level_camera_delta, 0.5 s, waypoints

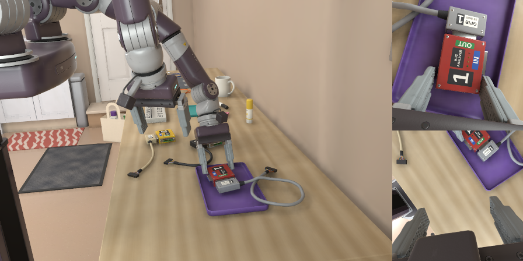R -83 270 765, 11 94 33, 95 -1 -30, 94. L 42 463 946, 13 89 -45, -98 3 -21, 66. Camera 491, -1 34 94, 100 4 0

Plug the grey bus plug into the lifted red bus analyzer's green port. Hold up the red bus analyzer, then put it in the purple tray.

R500500500500500500499 L454430518500501500524
